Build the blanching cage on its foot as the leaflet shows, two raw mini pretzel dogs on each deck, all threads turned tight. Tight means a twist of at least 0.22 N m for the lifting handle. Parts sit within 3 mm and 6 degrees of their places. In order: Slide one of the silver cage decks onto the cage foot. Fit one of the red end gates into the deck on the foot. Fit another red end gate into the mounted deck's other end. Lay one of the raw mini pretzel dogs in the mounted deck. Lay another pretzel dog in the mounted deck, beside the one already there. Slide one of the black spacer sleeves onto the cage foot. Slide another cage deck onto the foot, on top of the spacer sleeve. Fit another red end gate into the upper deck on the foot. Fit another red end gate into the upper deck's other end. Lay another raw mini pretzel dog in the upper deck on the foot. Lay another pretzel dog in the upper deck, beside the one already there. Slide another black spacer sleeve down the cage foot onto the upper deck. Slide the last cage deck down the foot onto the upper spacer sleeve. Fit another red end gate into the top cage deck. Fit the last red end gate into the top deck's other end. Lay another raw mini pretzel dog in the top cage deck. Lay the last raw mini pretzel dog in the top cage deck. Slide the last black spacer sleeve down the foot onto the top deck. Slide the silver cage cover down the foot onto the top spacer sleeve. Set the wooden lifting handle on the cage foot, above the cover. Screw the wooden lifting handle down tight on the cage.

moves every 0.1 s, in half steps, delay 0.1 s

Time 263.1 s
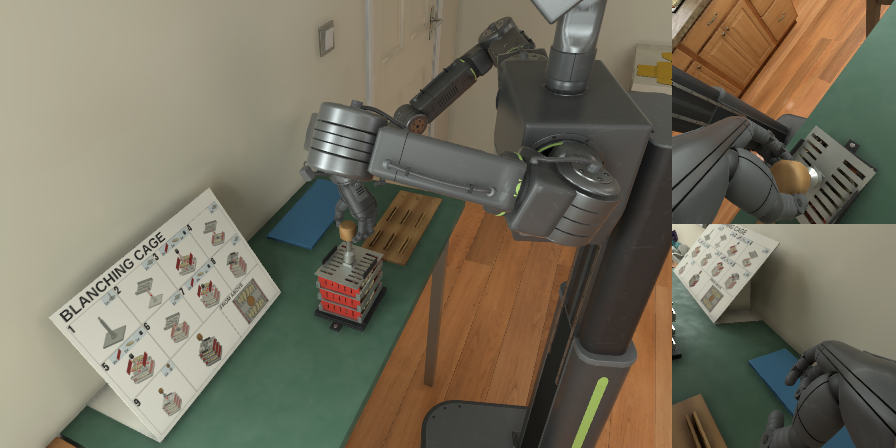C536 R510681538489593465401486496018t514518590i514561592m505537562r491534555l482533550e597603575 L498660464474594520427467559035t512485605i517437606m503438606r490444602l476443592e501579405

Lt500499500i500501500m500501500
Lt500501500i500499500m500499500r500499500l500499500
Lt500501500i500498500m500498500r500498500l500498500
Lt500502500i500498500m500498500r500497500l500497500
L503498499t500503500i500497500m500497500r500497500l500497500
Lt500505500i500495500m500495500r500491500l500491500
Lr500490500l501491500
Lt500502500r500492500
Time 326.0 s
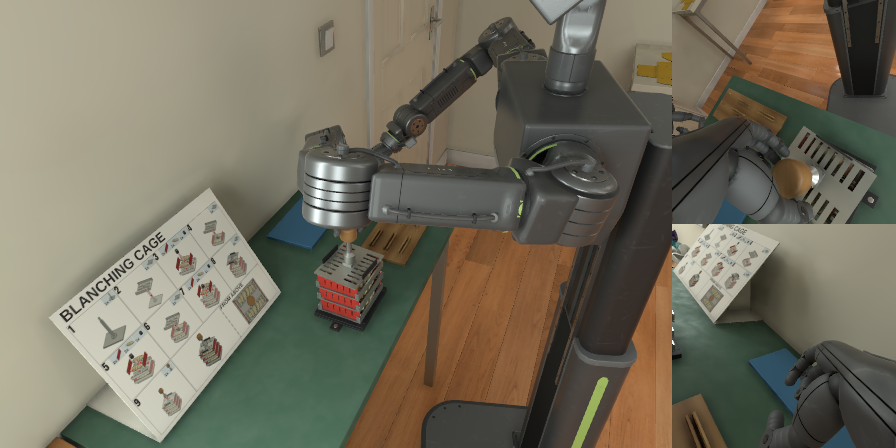C536 R510681538489593465401486496018t514518590i514561592m505537562r491534555l482533550e597603575 L498659465475594477431466437049t513492605i518430605m503430605r490430602l477428592e498588392

L507430454500456500500e517446442
L508442410500434500500e528440402
L507468374500420500500e539450367
L505492361500414500500e546468359
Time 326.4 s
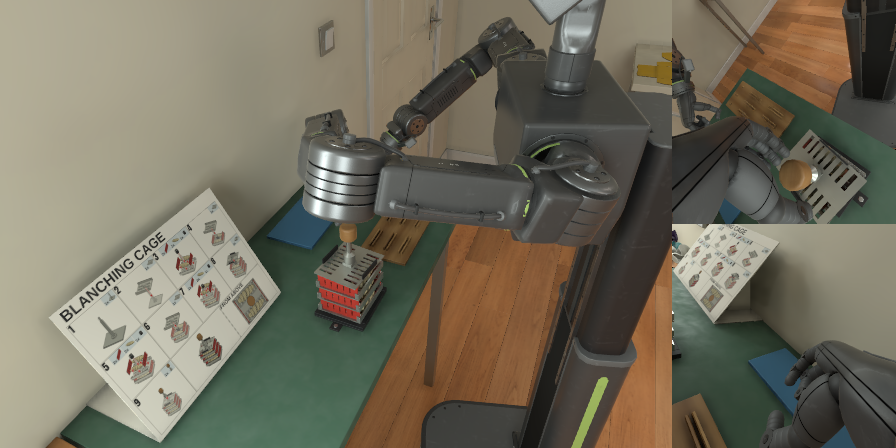C536 R510681538489593465401486496018t514518590i514561592m505537562r491534555l482533550e598603575 L499649460479594473443466425048t513491605i518430605m503430605r490430602l477428592e500581384

L503512368501424498500e548486372
L498520390501438498500
L498518428501460498500
L500510460
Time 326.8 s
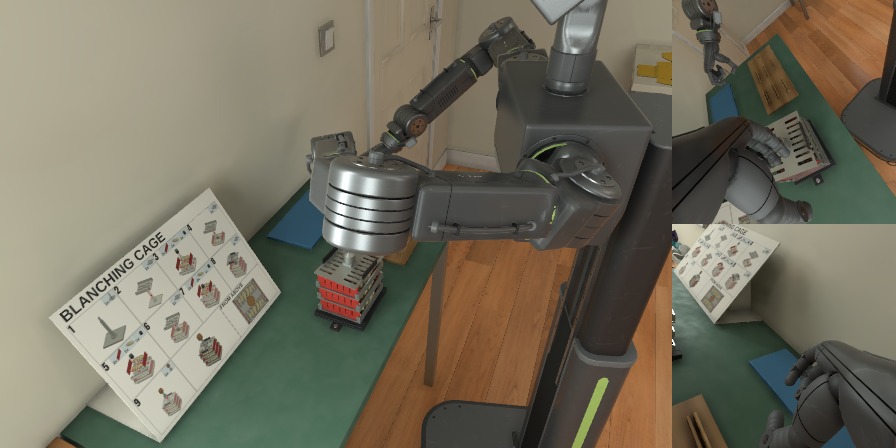C536 R510681537489593466401486496018t514518590i514561592m505537562r491534555l482533550e597603575 L499649439492594467479466408048t513491605i518430605m503430605r490430602l477428592e507577363

hold
L502500494
hold
hold
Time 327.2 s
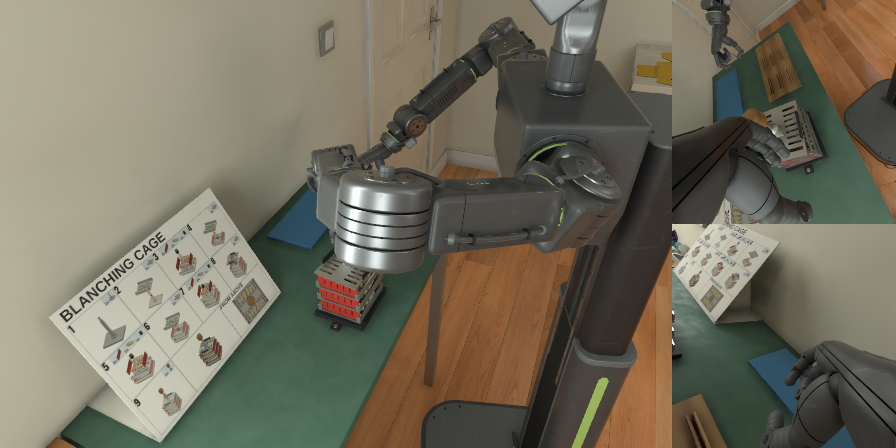C536 R510681538489593465401486496018t514518590i514561592m505537562r491534555l482533550e597603575 L499651434496594467488466407048t513491605i518430605m503430605r490430602l477428592e510577359

hold
hold
hold
L501500496
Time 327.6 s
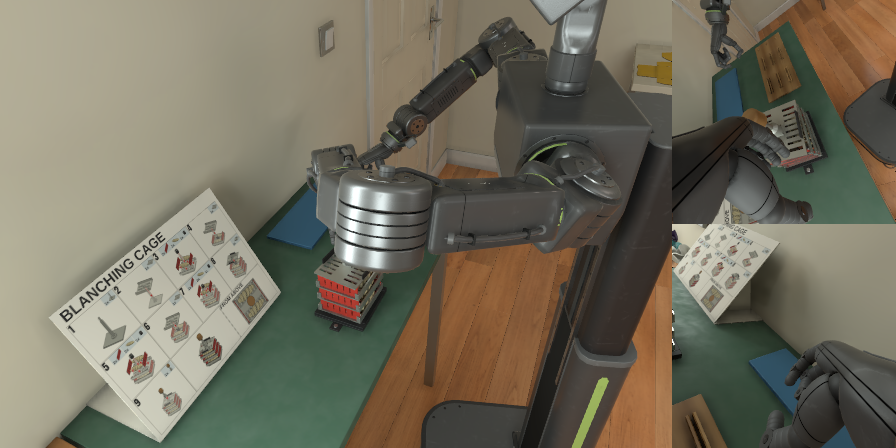C536 R510681538489593466401486496018t514518590i514561592m505537562r491534555l482533550e597603575 L499651434496594467487466407048t513491605i518430605m503430605r490430602l477428592e509577359

hold
hold
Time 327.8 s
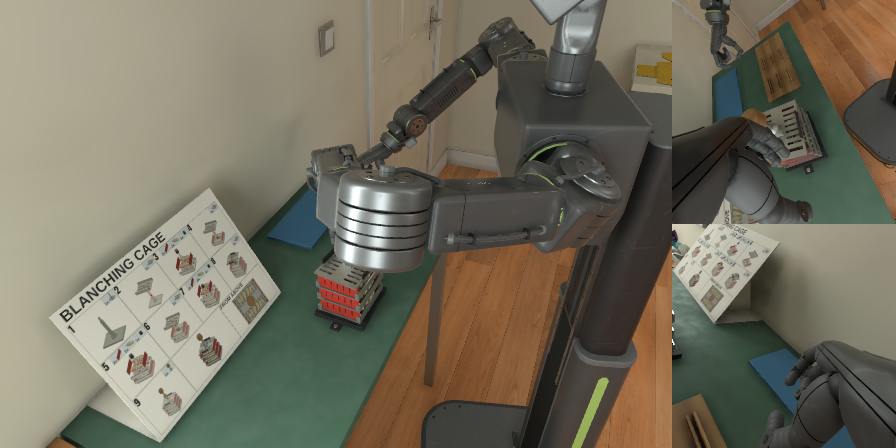C536 R510681538489593465401486496018t514518590i514561592m505537562r491534555l482533550e597603575 L499651434496594466487466407048t513491605i518430605m503430605r490430602l477428592e509577359

hold
L501500498
hold
hold
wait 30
done
